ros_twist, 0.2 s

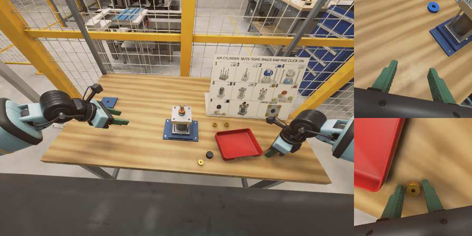R 400 -391 14, 0 0 -100, 72 -70 0, 34. L 463 254 128, 45 -46 -77, -71 -70 0, 56. Base. Camera 135 4 557, 62 3 -78, 6 -100 0

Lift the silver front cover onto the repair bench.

right_twist: {linear: {x: 0.000, y: 0.000, z: 0.034}, angular: {x: 0.00, y: 0.00, z: 0.00}}
right_gripper: {position: 0.034}
left_twist: {linear: {x: 0.000, y: 0.000, z: 0.000}, angular: {x: 0.00, y: 0.00, z: 0.00}}
left_gripper: {position: 0.056}
cmd_vel: {linear: {x: 0.000, y: 0.000}, angular: {z: 0.00}}
